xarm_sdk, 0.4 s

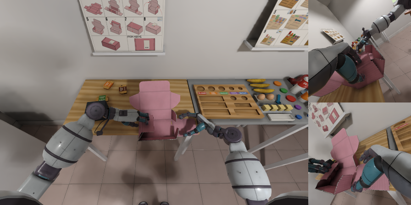R 488 -180 41, -6 92 -39, 100 6 0, 100, tips 21 -3 154, 30 118 155, 6 118 155. L 478 76 77, 13 -44 -89, -6 89 -45, 46, tips 21 -25 153, 30 -91 154, 5 -91 155. Base. Head 0 52. Camera 130 -1 719, 62 0 -79, 0 -100 0
right.set_servo_cartesian([488.1, -180.4, 41.0, 179.5, -66.9, 94.0])
right.set_gripper_position(717)
right.move_thumb(21.2, -2.8, 153.5)
right.move_index(29.6, 117.7, 154.8)
right.move_middle(5.8, 118.5, 154.6)
left.set_servo_cartesian([478.4, 76.4, 77.2, -153.0, 5.1, -173.6])
left.set_gripper_position(327)
left.move_thumb(21.3, -24.9, 152.9)
left.move_index(29.6, -90.7, 154.4)
left.move_middle(5.1, -91.3, 154.8)
base.move(0.0, 0.0, 0.0)
head.move(0.0, 52.0)

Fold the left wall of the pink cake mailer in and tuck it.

right.set_servo_cartesian([489.1, -180.4, 40.0, 179.7, -67.0, 93.9])
right.set_gripper_position(830)
right.move_thumb(21.2, -13.8, 151.5)
right.move_index(29.6, 131.7, 149.8)
right.move_middle(5.8, 126.5, 152.6)
left.set_servo_cartesian([479.3, 77.7, 69.2, -154.2, 5.2, -173.7])
left.set_gripper_position(217)
left.move_thumb(21.5, -25.0, 152.9)
left.move_index(30.0, -82.1, 153.3)
left.move_middle(6.1, -89.3, 153.8)
base.move(0.0, -0.1, 0.0)
head.move(-0.1, 52.0)
